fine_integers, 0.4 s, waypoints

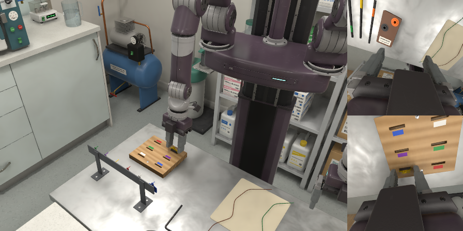R 370 -200 43, 13 0 -99, -18 -98 -2, 40. L 495 312 145, 0 0 -100, 0 -100 0, 94. Base. Camera 1103 186 781, -71 -38 -59, -47 88 0
36995,-19991,4343,-31116,2894,-2082,4039,49520,31194,14486,31410,0,-24,9400,0,0,0

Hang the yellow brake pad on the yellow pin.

36921,-19971,3543,-31117,2885,-2092,4039,49546,31181,14467,31411,0,-16,9400,3,-1,-1
